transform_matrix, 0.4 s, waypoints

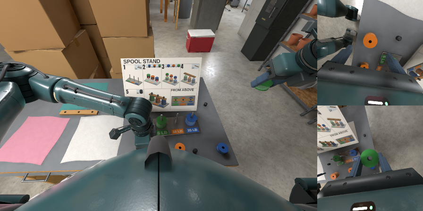R 408 -336 1135, 43 0 -90, 0 -100 0, 44. L 297 54 923, 0 1 -100, 99 11 0, 99. Base. Head 0 50. Camera 106 0 1388, 64 0 -77, 0 -100 0
right matrix: 0.901 0.000 0.433 0.408 0.001 -1.000 -0.001 -0.336 0.433 0.001 -0.901 1.135; gripper: 0.044
left matrix: -0.105 0.994 -0.001 0.297 0.994 0.105 0.008 0.054 0.009 0.000 -1.000 0.923; gripper: 0.099
base: 0.000 0.000 0.000
head: 0.000 0.879

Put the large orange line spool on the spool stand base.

right matrix: 0.901 0.000 0.433 0.408 0.001 -1.000 -0.001 -0.336 0.433 0.001 -0.901 1.136; gripper: 0.040
left matrix: -0.106 0.994 0.003 0.293 0.994 0.106 0.010 0.056 0.010 0.004 -1.000 0.836; gripper: 0.092
head: 0.000 0.876
